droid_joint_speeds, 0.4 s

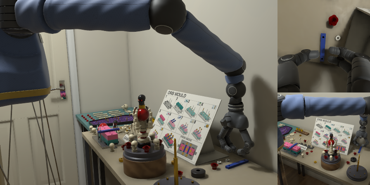R joints 87 47 -115 73 -63 5 20, 847 -506 55, -1 0 -100, -14 99 0, 23, tips 0 -24 159, 15 22 160, -15 22 160. Torso joints 840. Base. Camera 53 -1442 505, 37 92 -15, 92 -38 -5

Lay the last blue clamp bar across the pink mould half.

[-0.11, -0.06, 0.00, -0.15, 0.08, 0.02, -0.08, 0.85, 0.000, 0.000, 0.000, 0.000, 0.000, 0.000, 0.000, 0.000, 0.000, 0.000, 0.000, 0.000, 0.000]
